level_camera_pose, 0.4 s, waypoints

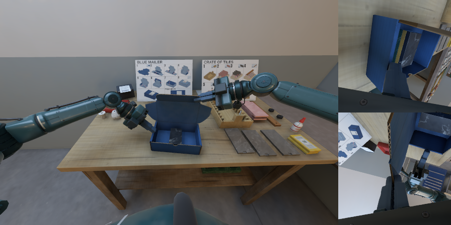R 115 233 401, -83 44 35, -7 53 -84, 2. L -74 374 364, 71 70 -7, 70 -71 -7, 0. Base. Head 6 37. Camera 455, 0 60 80, 100 0 0
R529558350417544535493553416002 L481594341571570493570429493000 B500500500 E500500

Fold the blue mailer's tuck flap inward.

R528561349418535546495575434000 L481594341570571492570429493000
